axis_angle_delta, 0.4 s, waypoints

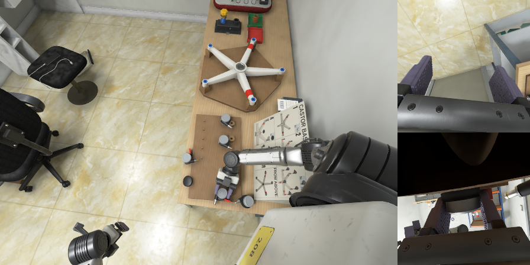R 165 -187 57, -27 78 -57, -95 -32 1, 49. L 393 217 168, 0 0 -100, 0 -100 0, 94. Base. Head -52 66. Camera 197 -47 953, 25 -32 -91, -79 -62 0

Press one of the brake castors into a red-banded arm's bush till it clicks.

right position: 0.3 -0.4 3.8; rotation: -0.92 -0.39 -0.03 1.0; gripper: 3.9
base: 0.0 0.0 0.0
